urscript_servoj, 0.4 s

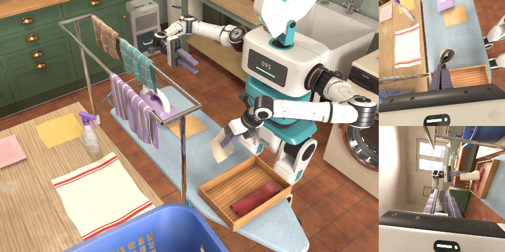R joints 56 81 -47 112 -8 57 13, 397 -162 1257, 8 100 0, 0 0 -100, 27. L joints 119 48 -110 103 -60 61 130, 491 120 1093, 15 -46 -87, -97 7 -21, 3. Torso joints 399. Base. Camera 1276 843 2102, -49 -58 -66, -76 65 -1
servoj([0.9824, 1.4193, -0.8136, 1.9620, -0.1382, 0.9887, 0.2340]) # right
rq_move(201) # right
servoj([2.0722, 0.8422, -1.9197, 1.7915, -1.0432, 1.0639, 2.2734]) # left
rq_move(249) # left
set_torso([0.399])
set_base([0.000, 0.000, 0.0000])

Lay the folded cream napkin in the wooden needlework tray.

servoj([0.9817, 1.4194, -0.8139, 1.9623, -0.1381, 0.9887, 0.2330]) # right
servoj([2.1278, 0.7675, -2.0282, 1.7712, -1.2136, 1.0819, 2.3423]) # left
rq_move(255) # left
